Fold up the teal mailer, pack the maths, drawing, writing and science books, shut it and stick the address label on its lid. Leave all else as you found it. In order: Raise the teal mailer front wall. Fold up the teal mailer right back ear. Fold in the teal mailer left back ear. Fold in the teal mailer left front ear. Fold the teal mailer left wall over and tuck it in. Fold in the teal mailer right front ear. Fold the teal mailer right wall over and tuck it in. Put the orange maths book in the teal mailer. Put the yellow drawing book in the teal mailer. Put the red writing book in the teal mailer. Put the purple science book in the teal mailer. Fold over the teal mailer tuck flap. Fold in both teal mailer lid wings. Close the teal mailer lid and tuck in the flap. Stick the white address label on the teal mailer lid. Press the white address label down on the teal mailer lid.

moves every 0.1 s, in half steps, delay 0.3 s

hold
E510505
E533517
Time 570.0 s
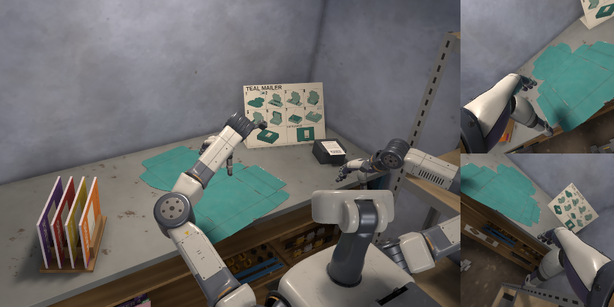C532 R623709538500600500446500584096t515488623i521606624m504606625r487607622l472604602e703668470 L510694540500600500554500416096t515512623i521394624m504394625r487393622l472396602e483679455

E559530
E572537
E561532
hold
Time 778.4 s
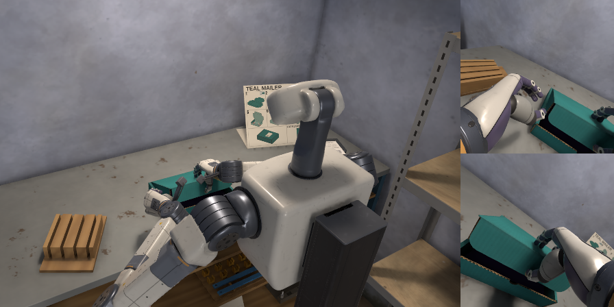C532 R495736568482594530451465580058t515510624i524583626m506583625r490541563l478539557e596705561 L463729537519556581596508472022t515474624i524437626m506437625r490460566l479461560e452721414

R503530499514500509500i500499500m500498500 L476490500470530512500t500495500i500506500m500505500
R503530499514500509500r500500499l501501499 L476490500470530512500t500495500i500506500m500505500
R504522497504500502500r500500498 L477490502474530514500t500495500i499505500m500505500
R504510497485500491500r500501497l500501498e495490506 L479492508480532515500t500495500m500504500
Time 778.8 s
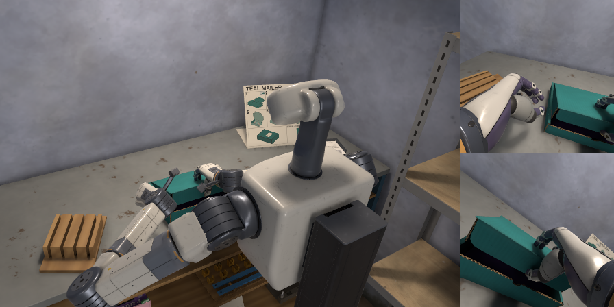C532 R495740568477590536453457577055t515511625i524580626m506580625r490541563l478539557e597708559 L459728535527573563587509452009t515468624i524444626m506443626r490460566l479461560e440708415

R502502496473500483500 L482496516488534516500t500495500
R501502498475500484500t501504500i500499500m500498500r500501498l500500498 L485498522496536518500t500495500
R501508498478500485500r500500499 L488502525504538520500t500497499i500502499m500502499
R501510498477500487500l501500500 L490502526509538519500t501493497i499504498m500504498r500500499l500499498
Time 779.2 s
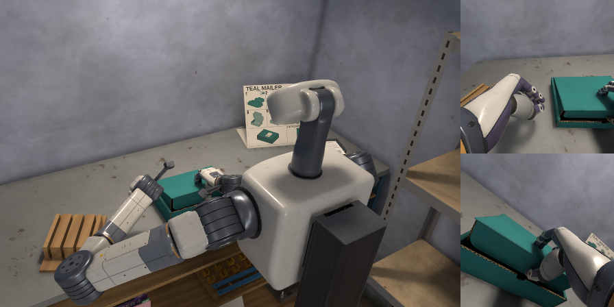C532 R496743567477590537453456576056t515511625i524581626m506582625r490541561l479540555e598710558 L456727535530583547577508436000t515462625i524449626m506448626r490460566l479461560e434698418

R501512498479500488500t500507499m500494499 L489502528509538518500t501487495i498507497m500507496r500500497l500500497
R501514498481500489500i500497499m500495499r500500499l500501500 L490500531509536518500t501492497i499504498m500504498l501500497
R501518498483500490500t500507499i500496499m500493499l500501499 L491502529509538518500t500497499i500502499m500501499r500500497l501500497e489476519
R500518500486500491500t500504500i500497500 L494504528509538518500r500500497e488474521
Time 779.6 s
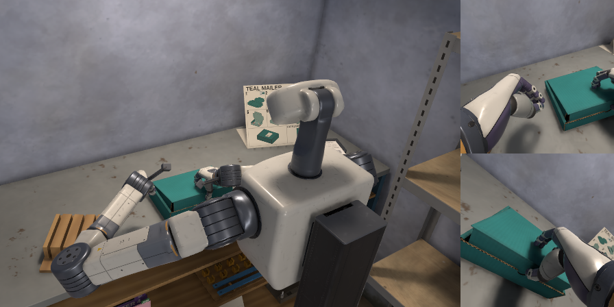C532 R496743566486597522449474582057t516511625i524581626m506584625r490542559l478540554e596707559 L453727539530587539557517419000t515459624i523450625m506450625r490460566l479461559e431694420

R501520498488500492500t499503500m500495500l501500500 L489502528509538518500l500499498e487472523
R501520498492500494500t499501500i500499500r500500501l501499501 L491502529509536518500r500499498e489476528
R503526499m500497500r500500502l501499502 L488502530511538519500e492480532
R503530499t500501500i500500501r500499503l500499502 L488504530511538519500
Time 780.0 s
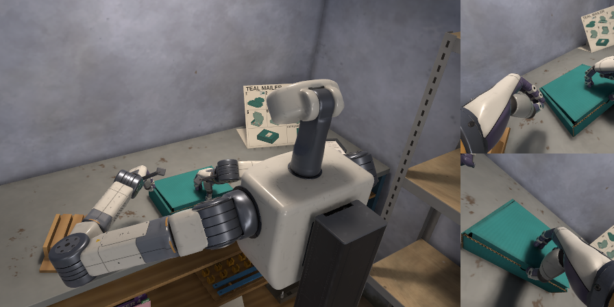C532 R497746565493599511448487584051t516514624i524578625m506581625r490542559l478541553e595707560 L451727545529588537529529409000t515459624i524450625m507450625r490460561l479461555e429690423

R504532497t499500500i500500501m500498501r500499503l500499502 L488504530509538518500r500499500
Rt500497500i500503500m500502501r500500502l500500502 L493502530509538518500
Ri500505500r500500502l500500502 L493500530511538519500
R499506502500500500500m500503500r500500502 L493502530511538519500
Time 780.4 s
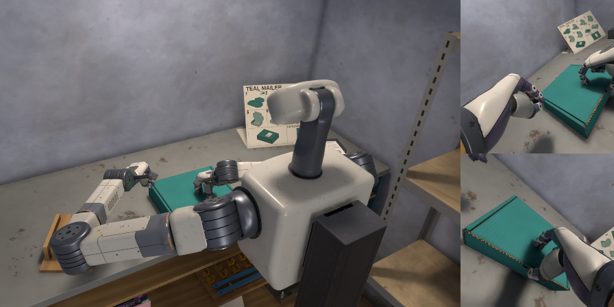C532 R497749565495600508448490585050t515514624i524578625m506579625r490541561l479540555e594707559 L449728551527589536501537407000t515459624i524450625m507450625r490459560l479460554e428686429

Rm500503500r500500502l500500502 L491504529509538518500
Rm500504501r500500502 L491504529509536518500
Ri501500500 L493504525508532515500
Rr500499501l501500501 L492502521507526512500
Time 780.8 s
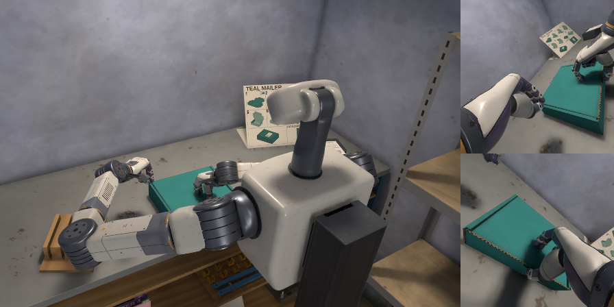C532 R497750565495599509448490585054t515512624i523582625m506580625r490541564l478540557e595708559 L448728556525590535473542413000t515459624i524450625m507450625r491458560l479460554e430690437

Rm500503501 L496502514505518509500
Rl501499501 L497500507
hold
Rm500504501
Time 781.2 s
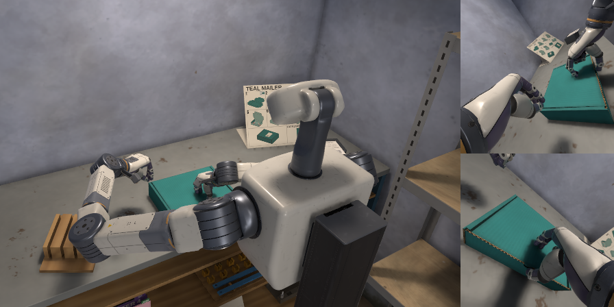C532 R497750565494599509448490585055t515512624i524582625m506581625r490540566l479540559e595708559 L446728561524590535453543423000t515459624i524450625m507450625r491458560l479460554e433694446

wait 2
Rm500504502
hold
L496504503
Ri499500500m500505501
Rm500505501
hold
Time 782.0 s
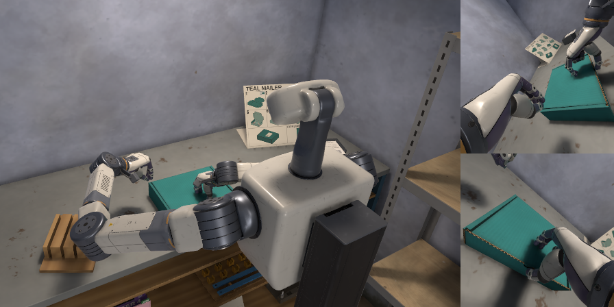C532 R497749565494599509448490585055t515512624i524582625m506581625r490540566l479539560e594708559 L446728561524591535451542424000t515459624i524450625m507450625r491458560l479460554e433694448

hold
R501476503t500505500i500495500m500496501 L499474502
R500448504m500496500e495476515 L499444502
R498424504t500505500i500495500m500494499e491466520 L499410502
R500426500i500498500m500498499e490470517 L501396498
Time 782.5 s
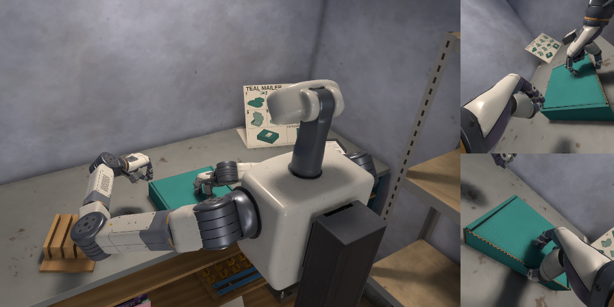C532 R497750565494599509448490585055t515511624i523582625m506581625r490540566l479539560e594708559 L446728561524591535451542424000t515459624i524450625m507450625r491458560l479460554e434694448

R501450498t501513498i500494499m500493498r500501498l500501498e493482510 L501402498
Rt500504500i500498500m500498500r500501500l500500499 L500422500
Rt501512498i500493499m500493499r500501498l500500498 L502458501
Rt499495501i500502500m500502501r500500501l500500501 L499484502
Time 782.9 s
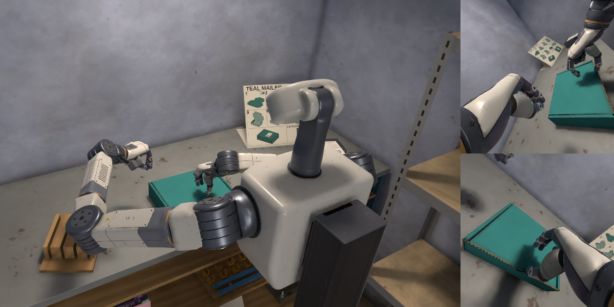C532 R497740565495600508448490585046t515516624i523577625m506577625r490540566l479539560e593703562 L446717562524591535451542424000t515459624i524450625m507450625r491458560l479460554e431688448

hold
hold
hold
hold
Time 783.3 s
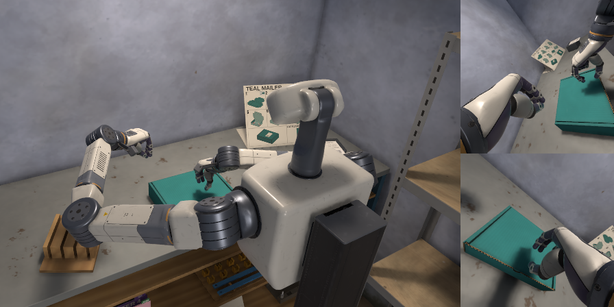C532 R497735565495600508448490585030t516526623i523571625m506571624r490541565l479539558e593702562 L446703561524591535451542424000t515459624i524450625m507450625r491458560l479460554e429683448

hold
hold
L501500498
hold
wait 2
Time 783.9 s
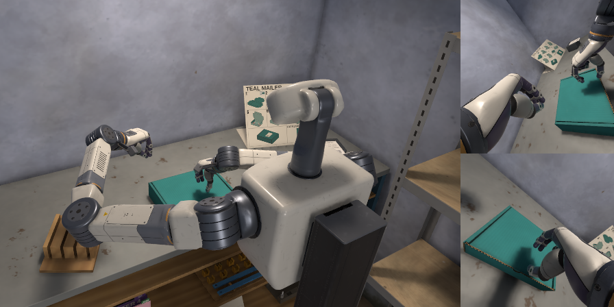C532 R497735565495600508448490585041t515519624i523575625m506575625r490540566l479539559e593702562 L446703561524591535451542424000t515459624i524450625m507450625r491458560l479460554e429683448

hold
R500502500498500499500
R502508496496496500500
R501516494489490499500e513512495
R502524490484484501500e522520491
R501530487479480503500e530526488
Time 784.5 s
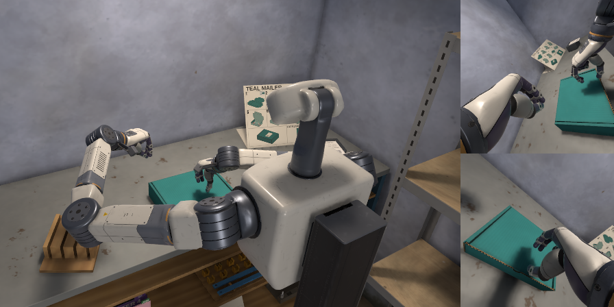C532 R497735565495600508448491585041t515519624i523575625m506575625r490540566l479539559e593702562 L446703561524591535451542424000t515459624i524450625m507450625r491458560l479460554e429683448

R503534484476476509500e539530483
R505534485474472512500e548534478
R507532486474470519500e557538474
R511528492473470525500e563538470
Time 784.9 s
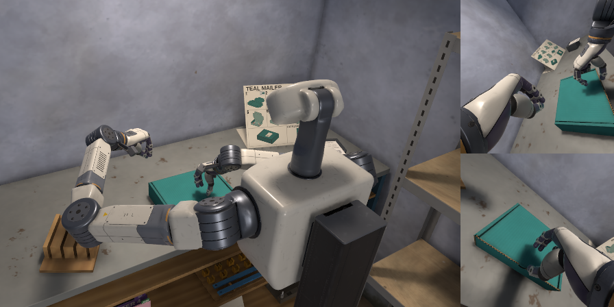C532 R497740563494600498440498580041t515519624i523575625m506575625r490540566l479539559e597705561 L446703561524591535451542424000t515459624i524450625m507450625r491458560l479460554e429683448

R514520498475474535500e570540464
R520510514480478543500e577536459
R529500531488486550500e583532455
R541492554494496555500e586528452
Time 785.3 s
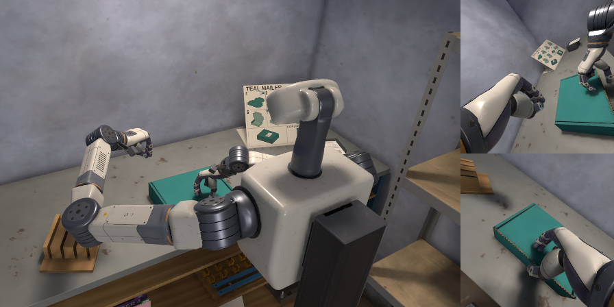C532 R498746559485596478425504566041t515519624i523575625m506575625r490540566l479539559e606712556 L446703561524591535451543424000t515459624i524450625m507450625r491458560l479460554e429683448

R556486579504508557500e588522449 Le497494501
R573482603514522555500e589514447
R596478625525534551500e590504445
R621476638531546543500e587498446
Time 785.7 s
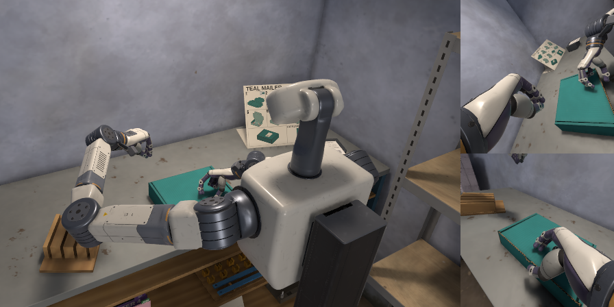C532 R502746564459585466420485558041t515519624i523575625m506575625r490540566l479539559e622718548 L446703561524591535451543424000t515459624i524450625m507450625r491458560l479460554e429683448

R649474649538556533500e585490447
R675476655542566524500e582482448
R695476649543572511500e576476452
R711476639541574502500e569472457
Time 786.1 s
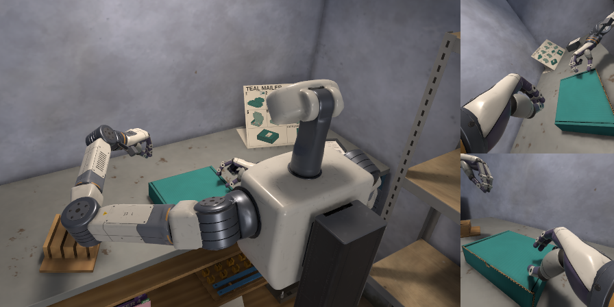C532 R516742584431571484439455565041t515519624i523575625m506575625r490540566l479539559e639720537 L446703561524591535451542424000t515459624i524450625m507450625r491458560l479460554e429683448

R724474625539578492500e563468461
R725472605535576486500e556466466
R720470586530574479500e549464472
R710470565523570475500e544464477
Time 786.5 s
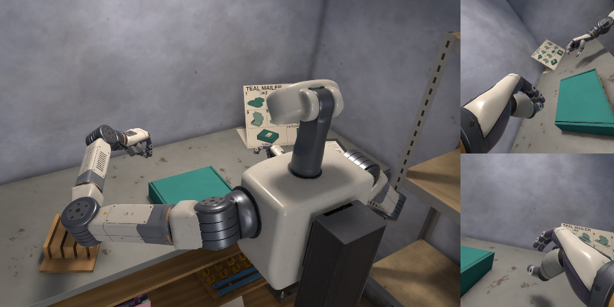C532 R556735618429557541481428567041t515519624i523575625m506575625r490540566l479539559e655715528 L446703561524591535451543424000t515459624i524450625m507450625r491458560l479460554e429683448

R691470545518566475500e537466482
R667472530513558477500e529470485
R642474518509550480500e523472489
R615476510506540483500e517478492
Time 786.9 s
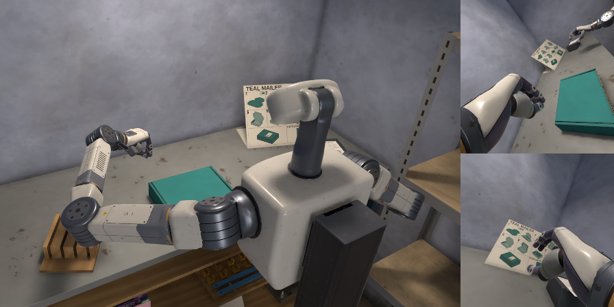C532 R601729637466551579501416554041t515519624i523575625m506575625r490540566l479539559e665707522 L446703561524591535451543424000t515459624i524450625m507450625r491458560l479460554e429683448

R586482505504532486500e513484495
R559486501502522490500e508490497
R531494499501512494500e504494500
hold
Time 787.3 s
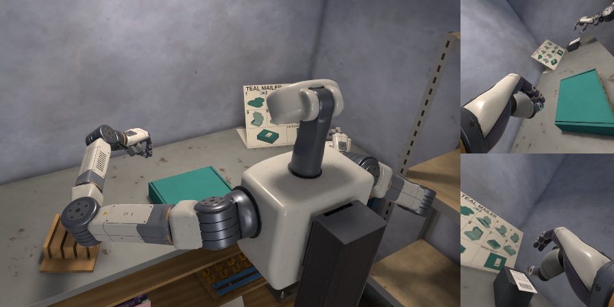C532 R631723642502547588507412547041t515519624i523575625m506575625r490540566l479539559e670701520 L446703561524591535451543424000t515459624i524450625m507450625r491458560l479460554e429683448

R502500501500502500500
hold
hold
hold
